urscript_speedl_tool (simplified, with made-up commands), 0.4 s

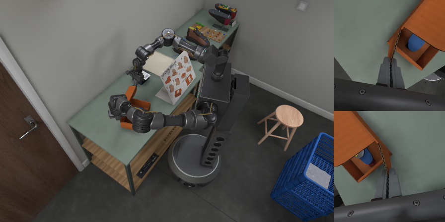R -176 1251 1174, -17 96 -24, -73 4 69, 2. L -259 1250 862, -3 96 29, 98 -3 21, 2. Base. Camera 1443, 5 80 60, 100 -6 0

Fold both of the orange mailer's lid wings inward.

right: speedl(in_tool([0.006, -0.038, 0.002, -0.24, 0.00, 0.64]), a=5)
right: rq_move(255)
left: speedl(in_tool([0.005, 0.038, 0.002, 0.21, 0.00, -0.66]), a=5)
left: rq_move(255)
set_base([0.000, 0.000, 0.000])
